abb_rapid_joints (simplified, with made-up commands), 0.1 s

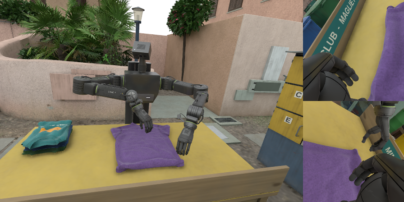R joints 97 39 -99 118 69 -53 41, 488 -15 902, 1 -1 -100, 69 73 0, 35, tips 12 15 104, 18 63 105, 4 63 105, -10 64 102, -23 65 92. L joints 94 36 -102 76 98 -44 -5, 652 139 870, 0 0 -100, -73 69 0, 31, tips 13 -18 104, 17 -61 105, 3 -61 105, -11 -62 102, -23 -63 92. Torso joints 624. Base. Camera 1220 -166 1329, -92 22 -32, 21 98 7
T_ROB_R: MoveAbsJ [97.4,39.0,-99.0,117.6,68.5,-52.8,40.8], v10, fine, tool0;
T_ROB_R: g_MoveTo 35.4;
T_ROB_R: Set_thumb [12.5,15.3,104.3];
T_ROB_R: Set_index [17.6,63.1,104.8];
T_ROB_R: Set_middle [3.6,63.5,104.9];
T_ROB_R: Set_ring [-10.4,63.7,102.0];
T_ROB_R: Set_little [-23.0,65.1,92.0];
T_ROB_L: MoveAbsJ [93.7,35.5,-101.7,75.8,97.7,-44.4,-5.2], v10, fine, tool0;
T_ROB_L: g_MoveTo 30.7;
T_ROB_L: Set_thumb [12.8,-17.5,104.0];
T_ROB_L: Set_index [17.5,-60.9,105.3];
T_ROB_L: Set_middle [3.3,-60.7,104.9];
T_ROB_L: Set_ring [-10.5,-61.8,102.1];
T_ROB_L: Set_little [-23.5,-62.9,91.6];
Set_torso [624.0];
Set_base [0.0,0.0,0.0];

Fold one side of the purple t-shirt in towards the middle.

T_ROB_R: MoveAbsJ [96.7,33.6,-97.8,123.1,65.7,-54.2,45.4], v300, fine, tool0;
T_ROB_R: g_MoveTo 35.3;
T_ROB_R: Set_thumb [12.4,15.4,104.3];
T_ROB_R: Set_index [17.5,62.9,104.7];
T_ROB_R: Set_middle [3.7,64.3,104.8];
T_ROB_R: Set_ring [-10.0,63.8,101.7];
T_ROB_R: Set_little [-23.0,65.2,91.9];
T_ROB_L: MoveAbsJ [92.2,35.4,-99.3,74.4,101.3,-46.2,-13.4], v100, fine, tool0;
T_ROB_L: g_MoveTo 30.9;
T_ROB_L: Set_thumb [12.9,-17.2,104.0];
T_ROB_L: Set_index [17.5,-60.9,105.0];
T_ROB_L: Set_middle [3.3,-60.8,104.9];
T_ROB_L: Set_ring [-10.6,-61.7,102.1];
T_ROB_L: Set_little [-23.4,-62.7,91.6];
Set_base [-0.1,-0.1,0.0];
